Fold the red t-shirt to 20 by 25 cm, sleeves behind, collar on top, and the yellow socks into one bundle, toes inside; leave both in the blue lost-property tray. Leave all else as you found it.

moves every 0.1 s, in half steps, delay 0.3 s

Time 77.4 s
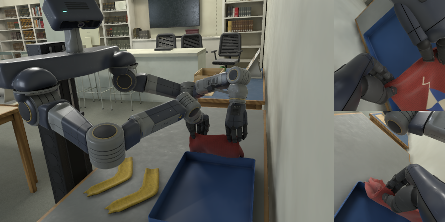C518 R520605492508597522531477592000t517542623i520559627m503555626r487550622l472550609e455569403 L554605481508597522531477592002t514467624i521450625m503449626r487453621l472451609e518576550

R485524468506500499500 L485522468505500497500e503496477
R485524468505500497500 L488522470505500497500
R488522470505500497500 L487524468505500497500
R488522472506500499500 L488522472506500499500
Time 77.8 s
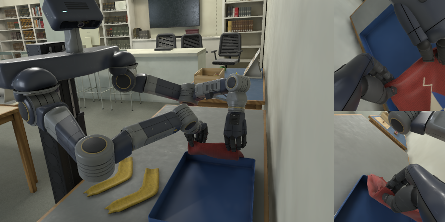C518 R517610485509596526531472591000t517542623i520559627m503555626r487550622l472550609e449575398 L551610474509596527530472591002t514467624i521450625m503449626r487453621l472451609e519576545

R489520476504500499500 L489520478
R492514481504500499500 L490514484502500498500
R494510489 L494508489502500498500
R495504495 L497502495
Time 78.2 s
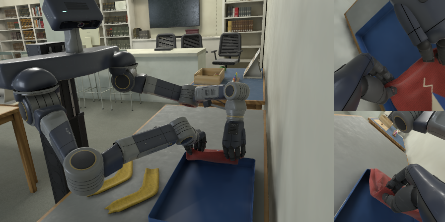C518 R515615480510595530530468590000t517542623i520559627m503555626r487550622l472550609e442581395 L549615468510595530530468590002t514467624i521450625m503449626r487453621l472451609e519577539

L498500498502500500500
hold
hold
hold
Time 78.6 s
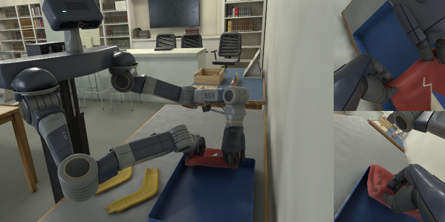C518 R514618476511594532530466589000t517542623i520560627m503555626r487550622l472550609e439584394 L548618465511594532530466589002t514467624i521450625m503449626r487453621l472451609e519577537

hold
hold
hold
R498498500
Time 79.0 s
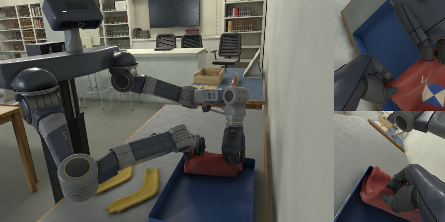C518 R514618476511594532530466589000t517542623i520560627m503555626r487550622l472550609e439584394 L548618465511594533530466589002t514467624i521450625m503449626r487453621l472451609e519577536

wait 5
R498502498 L497500496
R496504493502500498500 L496504493502500500500
R493508487504500497500 L493508487
R492510483504500499500e487508495 L492510483504500499500
R492512479504500499500 L492512479
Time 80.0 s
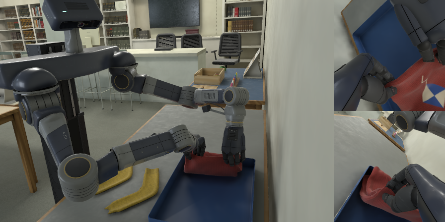C518 R514618476511594532530466589000t517542623i520560627m503555626r487549622l472550609e439584394 L548618464511594533530465589002t514467624i521450625m503449626r487453621l472451609e519577536

R491514477504500499500 L491514477504500497500
R491516475504500499500 L491514475504502497500
R491516475504500499500 L491514477504500497500
R491516477504500497500 L491514477504500497500
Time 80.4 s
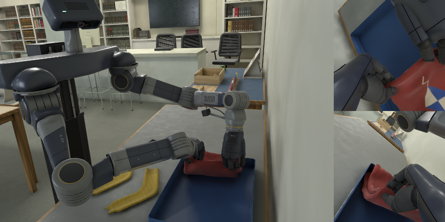C518 R513621472512593535529463588000t517542623i520560627m503555626r487549622l472550609e436587393 L547621460511593535529463588002t514467624i521450625m503449626r487453621l472451609e518577533

R491514477504500497500 L491516477506500499500
R491514477504500499500 L491514475
R491514475504500499500 L491514475504500497500
R491516477504500499500 L491516477504500497500
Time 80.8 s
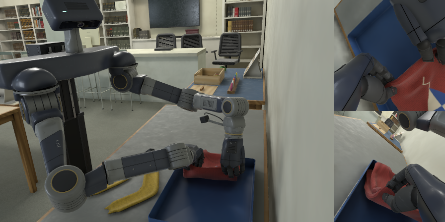C518 R512625467513592538529460587000t517542623i520560627m503555626r487549622l472550609e431591392 L545625455513592538529460587002t514467624i521450625m503449626r487453621l472451609e518577527

R493516477504502499500e485510499 L492514479504500497500
R491516477504500499500e487508499 L491514477504500497500
R491514477e487508499 L491514477
R491514477502500500500e488508500 L491514477502500500500
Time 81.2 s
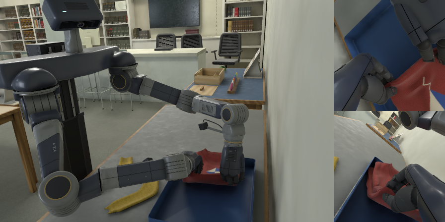C518 R510628461514590541529457586000t517542623i520560627m503555626r487549622l472550609e427594392 L544628450514590541529457586002t514467625i521450625m503449626r487453621l472451609e516577521

R491516477 L491514477502500500500
R491516477502500500500 L491514477
R492514479 L492516479502500498500
R492512481502500498500 L492514481
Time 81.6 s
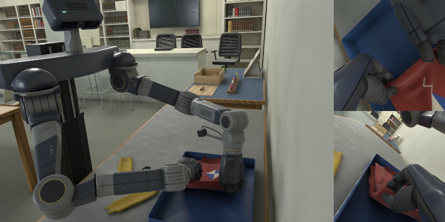C518 R509631456514589543529455585000t518542623i520560627m503555626r487550622l472550609e423596392 L542632445514589543528455585002t514467625i521450625m503449626r487453621l472451609e514577515

R492512483 L492510483502500500500
R493508487 L494506489
R496504491 L496504493
R497502496500500500500 L497502496
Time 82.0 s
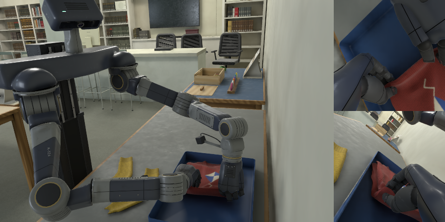C518 R507635451515589544528454584000t518542623i520560627m503555626r487550622l472550609e421598392 L541635440515589544528453584002t514467625i521450625m503449626r487453621l472451609e512577509

hold
hold
hold
hold
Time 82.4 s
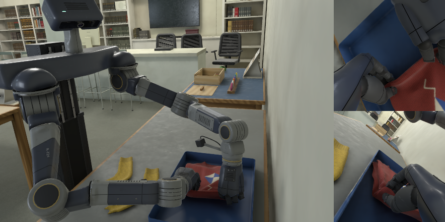C518 R507636450515588544528453584000t518542623i520560627m503555626r487550622l472550609e419599393 L541636438515588544528453584002t514467625i521450625m503449626r487453621l472451609e511576506

R502494508 L500494510
R503488516498500500500 L503488516498500500500
R505478523494500501500 L505480525494500501500e518496529
R506472529493500504500 L507472531493500504500
R509468535493500504500e529470490 L510466537493500504500
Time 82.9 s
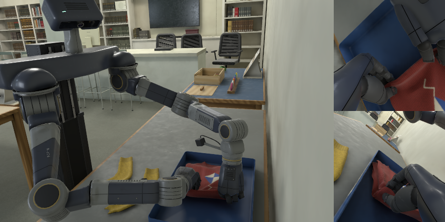C518 R507636450515588544528453584000t518542623i520560627m503555626r487550622l472550609e420599393 L541636438515588544528453584002t514467625i521450625m503449626r487453621l472451609e511576506

R510464539490500502500 L512464538491500504500
R510460541490500502500 L512460538491500504500
R510458539491500504500 L510460539490500502500
R510458537491500504500 L510460537490500502500
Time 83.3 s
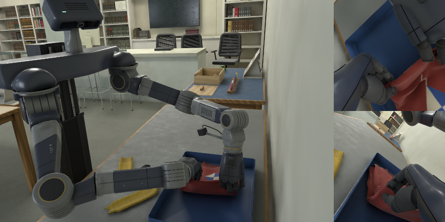C518 R509629457513591539529459586000t517542623i520560627m503555626r487549622l472550609e424595391 L543629445513591539529459586002t514467625i521450625m503449626r487453621l472451609e515576515

R510458537490500502500 L510458537491500504500
R509458533490502502500 L509456535491500504500
R508458531490500502500e537452502 L509456533491500504500
R507456531490500502500 L507456531493500504500
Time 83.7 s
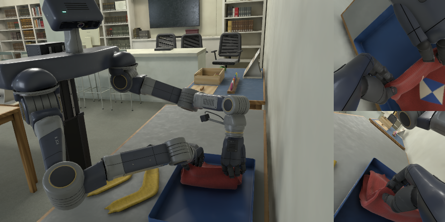C518 R512621465510594532530467589000t517542623i520560627m503555626r487549622l472550609e432587390 L545621453511594532530466589002t514467624i521450625m503449626r487453621l472451609e518577526

R506454529493500504500 L506454529493500504500
R506450527493500504500 L506450527493500504500
R505446525492500502500 L505446525493500504500e506478521
R503442524492500502500 L505442523492500502500
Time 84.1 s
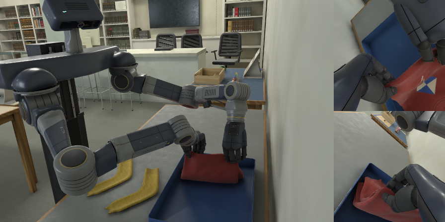C518 R514612471509597525531474592000t517542623i520560627m503555626r487549622l472550609e440577391 L547612460509596525531473591002t514467624i521450625m503449626r487453621l472451609e519576534

R503440524492500502500e530446514 L503440524492500502500
R503440524492500502500 L501440522493500504500
R501442522493500504500 L503442524493500504500
R501444522493500504500 L503444524493500504500
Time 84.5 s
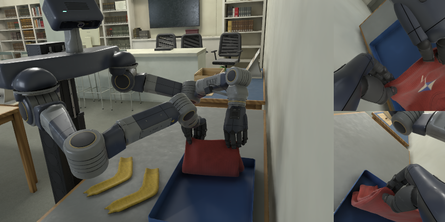C518 R515600476507598519531480593000t517542623i520560627m503555626r487549622l472550609e446567393 L549600465507598519531480593002t514467624i521450625m503449626r487453621l472451609e520572539

R501444524492500502500 L501446522492500502500
R501448524492502502500e524450528 L501448524492500502500
R499454525493502504500 L501452524493500504500
R499460527493500504500 L499460527493500504500
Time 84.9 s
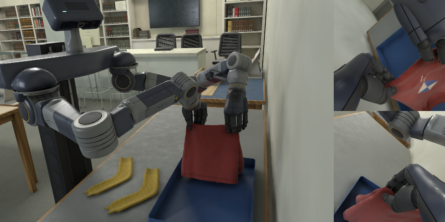C518 R516588481504599513531486594001t517542623i520559627m503555626r487549622l472550609e452557397 L550588470504599513531486594002t514467624i521450625m503449626r487453621l472451609e521568542

R500466529492500502500 L500468529493500504500
R502474530492500502500 L500474531493500504500
R501480533492500502500 L501480533494500501500
R495486536 L497486535496500501500e497498527
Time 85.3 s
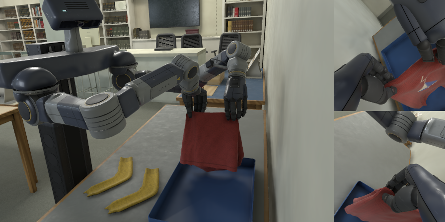C518 R517578487502600507532493594001t517542623i520559627m503555626r487549622l472550609e457547403 L550578475503600507532493595002t514467624i521450625m503449626r487453621l472451609e521566546

R492488539498500500500e512482528 L492486540e496498529
R487490544498500500500 L487488544498500500500e494496538
R483488548 L483488546e490490549
R480492553498500500500 L480492553498500500500e487484558
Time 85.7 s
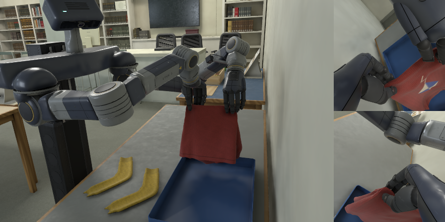C518 R517575493501600503532497595001t517542623i520559627m503555626r487549622l472550609e460542410 L551575482501600503532497595002t514467624i521450626m503449626r487453621l472451609e520565551

R478492554 L478492554e484486559
R480494549498500500500 L480494551498500502500e482492551
R480496543 L481496545e483490544
R485496534 L484498532e485496534
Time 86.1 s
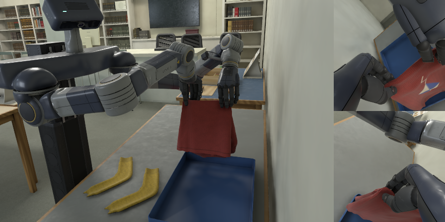C518 R514573505500600501532499595001t517542623i520559627m503555626r487549622l472550609e463538417 L547573494501600501532498595002t514466624i521450626m503449626r487453621l472451609e518564563

R486498523 L488498521e492498518
R492498510 L494496509
L496498503500500500500
hold
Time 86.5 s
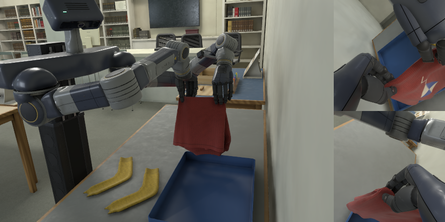C518 R511572514500600500532500595001t517542623i520559627m503555626r487549622l472550609e465536423 L544572503500600501532499595002t514466624i521450626m503449626r487453621l472451609e514562573

hold
hold
hold
L496498499
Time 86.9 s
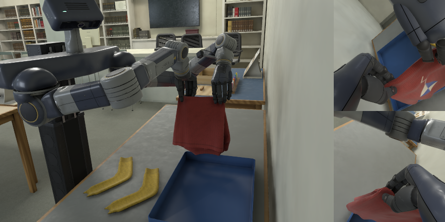C518 R510572515500600500532500595001t517542623i520559627m503555626r487549622l472550609e465536424 L544572503500600500532500595002t514466624i521450626m503449626r487453621l472451609e513563574

L495498497
hold
hold
hold
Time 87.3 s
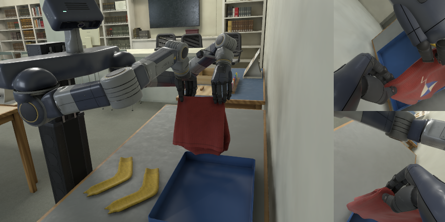C518 R510572515500600500532500595001t517542623i520559627m503555626r487549622l472550609e465536424 L544572503500600500532499595002t514466624i521450626m503449626r487453621l472451609e513563574

R496498499
B499502500
B498507500
B497513500
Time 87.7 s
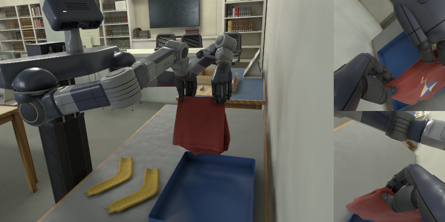C518 R510572515500600500532500595001t517542623i520559627m503555626r487549622l472550609e465536424 L544572503500600500532500595002t514466624i521450626m503449626r487453621l472451609e513563574

B496519500
R499500504498500500500 L499500504498500500500 B494525501
B492531501
B491536501
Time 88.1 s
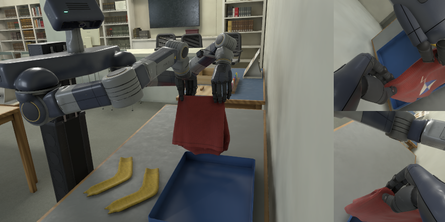C518 R511572518500600501532499595001t517542623i520559627m503555626r487549622l472550609e466536427 L544572506500600501532499595002t514466624i521450626m503449626r487453621l472451609e514563577

B490541500
B489545500
B487549501
L498498500 B486553501
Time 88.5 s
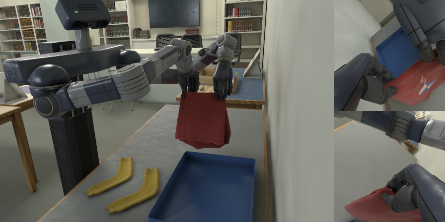C518 R515572533500600500532500595001t517542623i520559627m503555626r487549622l472550609e470536440 L548572521500600500531500595002t514466624i521450626m503449626r487453621l472451609e517563590

B486557501
B486559501
B485561501
B484562501
